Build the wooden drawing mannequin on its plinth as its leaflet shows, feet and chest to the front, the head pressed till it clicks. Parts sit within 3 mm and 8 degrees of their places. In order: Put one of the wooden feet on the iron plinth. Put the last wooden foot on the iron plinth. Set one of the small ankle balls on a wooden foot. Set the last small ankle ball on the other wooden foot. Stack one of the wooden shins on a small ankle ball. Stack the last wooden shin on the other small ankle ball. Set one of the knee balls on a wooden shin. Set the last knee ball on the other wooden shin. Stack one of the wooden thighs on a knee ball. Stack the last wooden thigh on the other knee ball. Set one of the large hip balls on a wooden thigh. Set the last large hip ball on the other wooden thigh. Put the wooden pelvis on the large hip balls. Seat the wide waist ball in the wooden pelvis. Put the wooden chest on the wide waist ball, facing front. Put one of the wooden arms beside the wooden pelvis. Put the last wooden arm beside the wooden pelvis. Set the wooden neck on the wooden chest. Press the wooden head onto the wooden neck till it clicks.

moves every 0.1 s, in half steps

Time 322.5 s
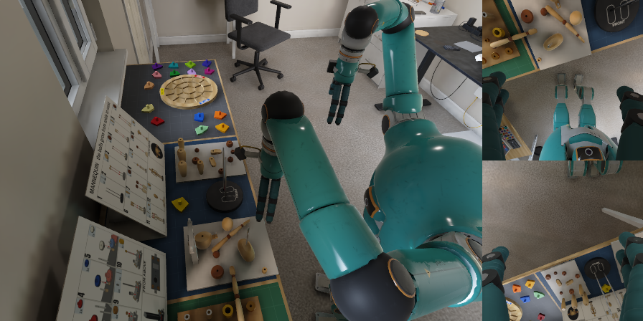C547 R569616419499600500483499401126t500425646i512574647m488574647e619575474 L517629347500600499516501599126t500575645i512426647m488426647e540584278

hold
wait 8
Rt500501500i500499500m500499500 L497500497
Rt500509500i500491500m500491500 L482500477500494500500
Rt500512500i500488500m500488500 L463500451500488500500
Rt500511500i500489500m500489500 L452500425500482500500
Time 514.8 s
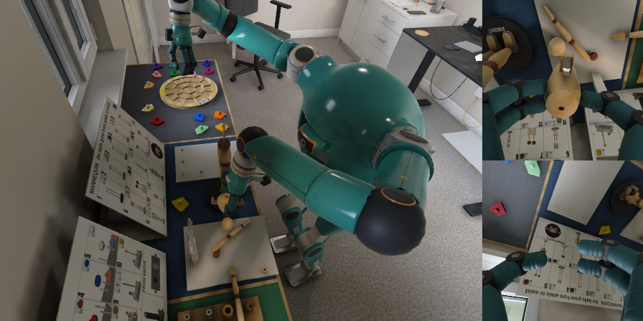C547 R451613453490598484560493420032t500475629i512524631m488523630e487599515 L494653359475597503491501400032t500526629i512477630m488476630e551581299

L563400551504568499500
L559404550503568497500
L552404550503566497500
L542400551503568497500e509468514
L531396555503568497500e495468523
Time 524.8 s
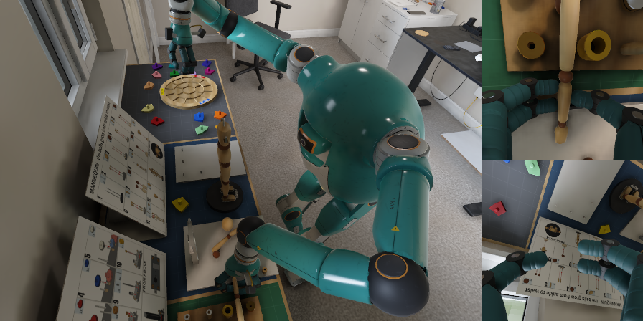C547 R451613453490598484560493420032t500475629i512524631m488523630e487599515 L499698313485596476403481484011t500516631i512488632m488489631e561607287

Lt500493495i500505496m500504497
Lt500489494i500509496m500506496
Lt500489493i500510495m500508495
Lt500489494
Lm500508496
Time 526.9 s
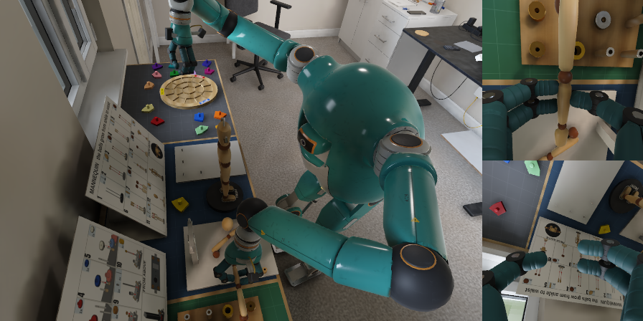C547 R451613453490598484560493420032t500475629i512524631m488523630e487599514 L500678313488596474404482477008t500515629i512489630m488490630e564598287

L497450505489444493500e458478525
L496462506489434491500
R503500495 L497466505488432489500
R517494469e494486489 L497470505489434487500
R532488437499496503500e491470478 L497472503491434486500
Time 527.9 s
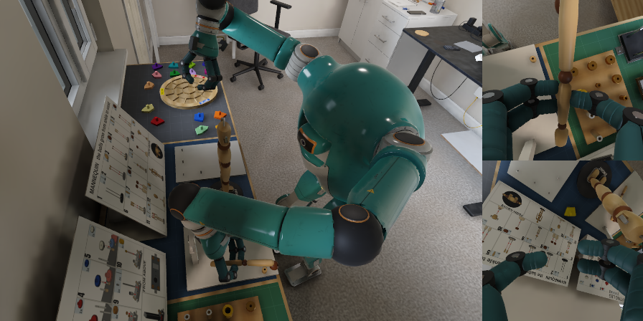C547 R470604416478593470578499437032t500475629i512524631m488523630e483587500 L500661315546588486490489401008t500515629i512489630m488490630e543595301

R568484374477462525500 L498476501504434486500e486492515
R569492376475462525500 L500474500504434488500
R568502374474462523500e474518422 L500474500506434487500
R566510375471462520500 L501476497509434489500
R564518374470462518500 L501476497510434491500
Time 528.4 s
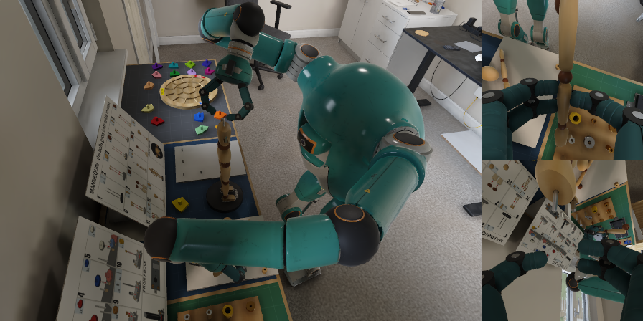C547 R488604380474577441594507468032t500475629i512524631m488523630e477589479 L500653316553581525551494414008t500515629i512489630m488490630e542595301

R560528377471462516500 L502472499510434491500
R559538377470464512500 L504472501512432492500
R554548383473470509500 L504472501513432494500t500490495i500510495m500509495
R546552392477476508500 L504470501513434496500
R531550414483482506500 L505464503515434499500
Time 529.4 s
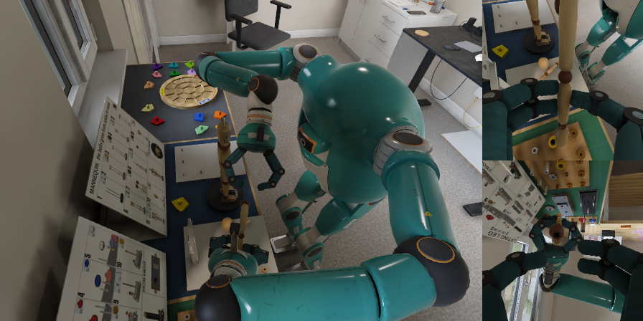C547 R504620341489556418599513496032t500475629i512524631m488523630e475608451 L500640318511570571599499485008t500515629i512489630m488490630e567593287

hold
hold
hold
R492510490499502498500
R487520479499504496500
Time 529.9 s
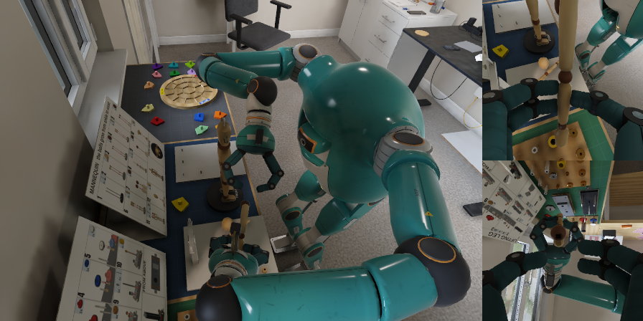C547 R504621340488556418599512494032t500475629i512524631m488523630e475609450 L500640318511570571599499485008t500515629i512489630m488490630e567593287

R488526470500506494500
R492528469501506496500
R496522476499504498500
R498512486
R498506494
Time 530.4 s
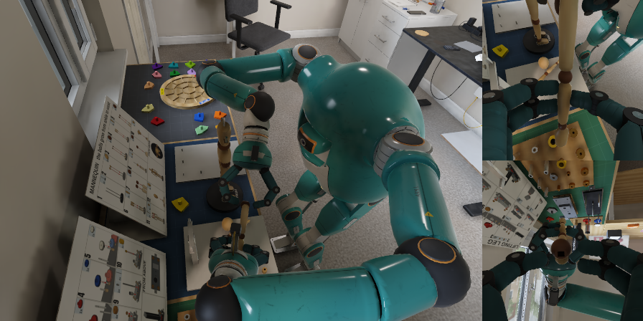C547 R502627334487556418599510491032t500475629i512524631m488523630e477613445 L500640317512570571599499485008t500515629i512489630m488490630e567593287

R499504496
R499502496
hold
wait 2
Rt500505501i500495500m500496501
hold
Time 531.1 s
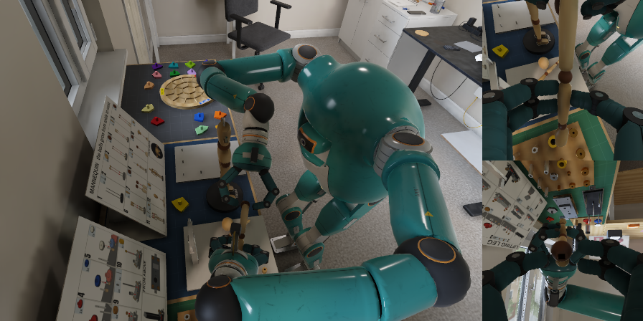C547 R502627333487556418599510491030t500476629i512523631m488523630e477613445 L500640318512570571599499485008t500515629i512489630m488490630e567593287

Rt500505500i500495500m500495500
Rt500503500i500495500m500495500
Rt500502500i500495500m500495500
Rt500502500i500495500m500495500
Rt500503500i500495500m500495500
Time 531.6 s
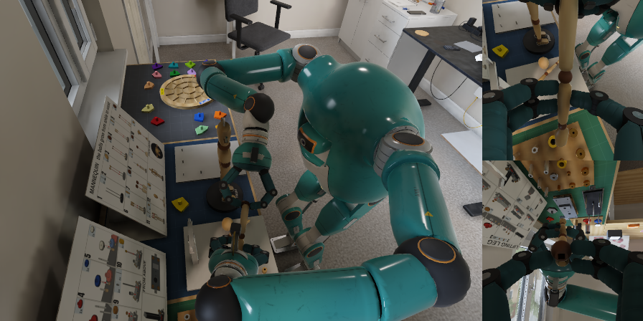C547 R502627333487556418599510491017t500481630i512515631m488516631e477613445 L500640318512570571599499485008t500515629i512489630m488490630e567593287

Rt500504500i500495500m500495500
Rt500504500i500495500m500495500
Rt500499500i500500499m500495500
Rt500502498i500497498m500498499
Rt500507495i500494496m500495496
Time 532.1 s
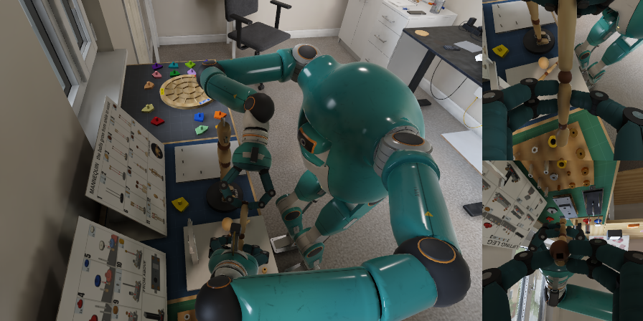C547 R502627333487556418599510491013t500482630i512513631m488511631e477613445 L500640317511570571599499485008t500515629i512489630m488490630e567593287

Rt500512493i500491496m500493495
Rt500510494i500492496
Rt500510495m500492496
hold
Ri500492496m500491495
Rt500510494
hold
Rt500511494i500491496m500490495 Lt500495498i500505498m500504498
Lt500501500i500501500m500501500
Lt500501500i500499500m500499500
R500500500m500490494 Lt500502500i500497500m500497500
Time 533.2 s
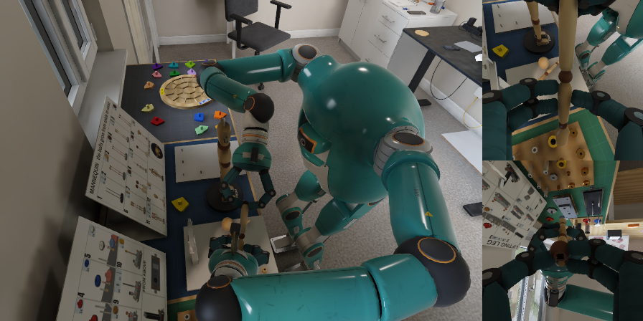C547 R502627333487556418599510491010t500484629i512512630m488511631e477613445 L500640317512570571599499485012t500517630i512488631m488489630e567593287

Lt500503499i500496499m500496499
Lt500506500i500493499m500493499
Lt500503500i500493500m500493500
Li500496500
Lm500498501
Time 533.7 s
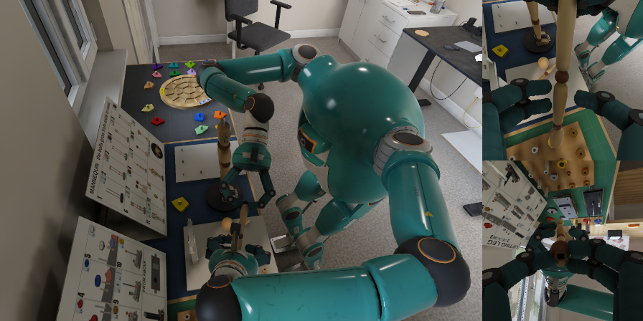C547 R502627333487556418599510491010t500484629i512512631m488511631e477613445 L500640318512570571599499485023t500521629i512481630m488481631e567593287

hold
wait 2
L499494496
L498488488
L495480478
L492474471498500501500
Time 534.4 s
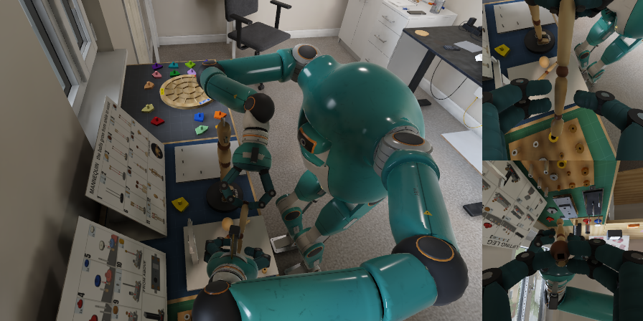C547 R502627333487556418599510491010t500484629i512512631m488511631e477613445 L500637314511570571599499485023t500521629i512481630m488481631e566593287

L480482466484500503500
R497498505502500499500 L467494464468500506500
R492488532511496496500 L465504470454500507500
R485476562526492496500 L467508475444500508500e489462518
R479466576546488493500 L467508477444500510500e491462518
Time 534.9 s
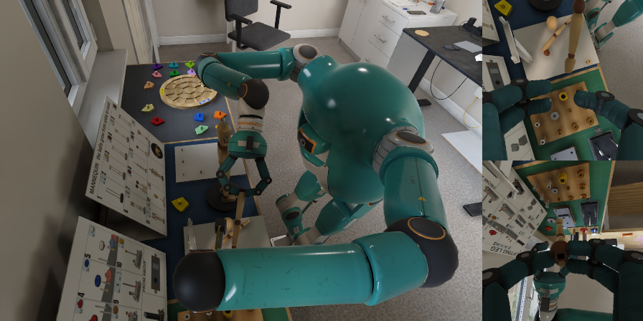C547 R499624343492568427600508496010t500484629i512512631m488511631e476608449 L491637305507592540599499485023t500521629i512481630m488481631e562587291

R476460582560484491500 L469508477450500508500e490474516
R480458578567482493500 L482506483470500506500e490484509
R480462578568480495500 L494502494
R481466582564482496500m500489493 L499500498498500501500
R481468588556484498500e522440489 L500500500
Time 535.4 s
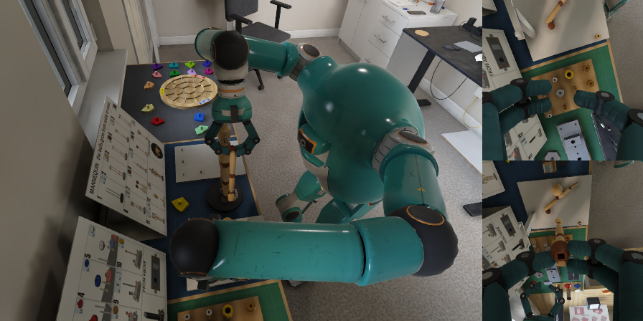C547 R495614366506597476599498516010t500484629i512512631m488511631e479589448 L488638301504597522599500485023t500521629i512481630m488481631e560583293

R483482582535490499500e509454520
R486494566e496480539
R491504537504500501500e495500529
hold
hold
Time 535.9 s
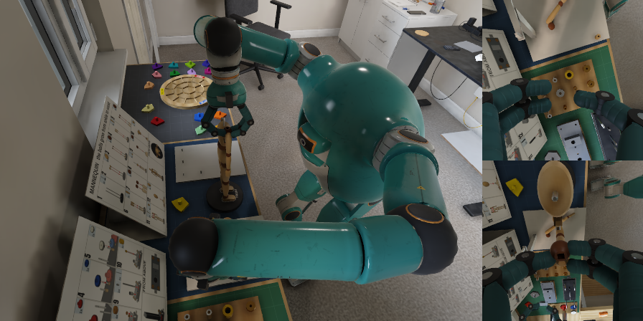C547 R492613378506599487598496518010t500484629i512512631m488511631e480583454 L488638302504597522599500485023t500521629i512481630m488481631e560583293

hold
R484500497499504498500
R471500495499508496500
R477502495499506496500
hold
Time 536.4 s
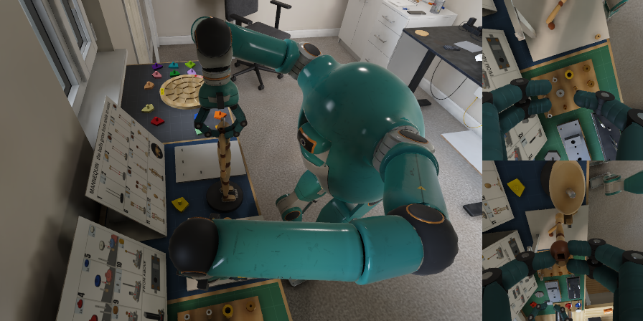C547 R488613377508599486599494514010t500484629i512512631m488511631e479584454 L488638301504597522599500485023t500521629i512481630m488481631e560583293

hold
R500498500
R501500502
R508508512498500501500
R515514520
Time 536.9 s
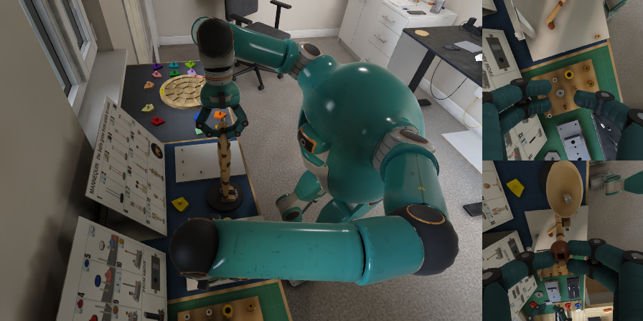C547 R489614379508599486599495515010t500484629i512512631m488511631e479584455 L488638301504597522599500485023t500521629i512481630m488481631e560583293

R514516518
R510514511
R504514505
R501512502
R500512500
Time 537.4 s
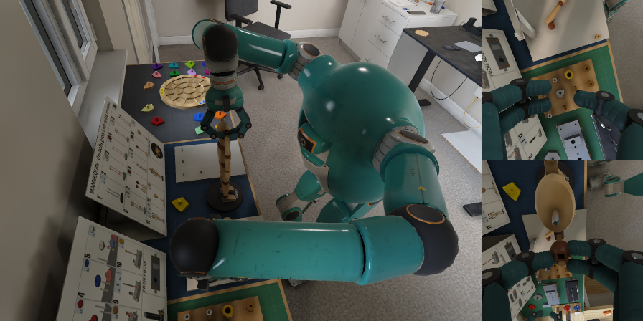C547 R491618381508599485599495515010t500484629i512512631m488511631e478587458 L488638301504597522599500485023t500521629i512481630m488481631e560583293

R500510500
R500506500
hold
hold
R500512500
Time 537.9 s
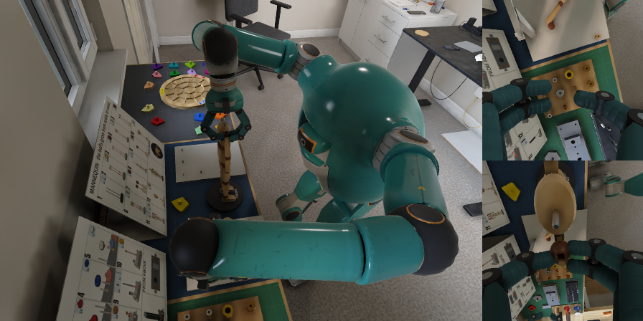C547 R491619381508599485599495515010t500484629i512512631m488511631e477587458 L488638301504597522599500485023t500521629i512481630m488481631e560583293

R500522500
R500520500498498501500
R500510500
hold
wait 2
Rt500505498i500495498m500494497
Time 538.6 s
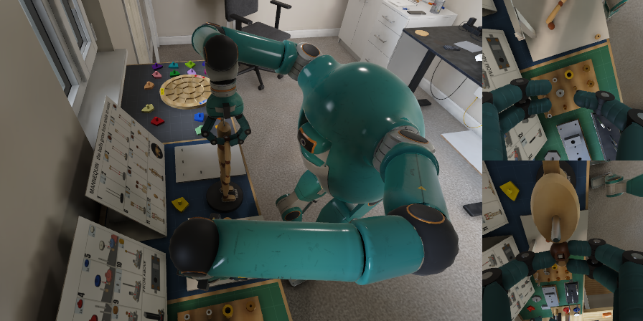C547 R491623381507599485599495515010t500484629i512512631m488511631e477590459 L488638301504597522599500485023t500521629i512481630m488481631e560583293

Rt500500499i500499500m500499500
Rt500498500i500501500m500502500
Rt500497500i500503500m500503500
Rt500496500i500504500m500505500
Rt500493500i500509499m500510500
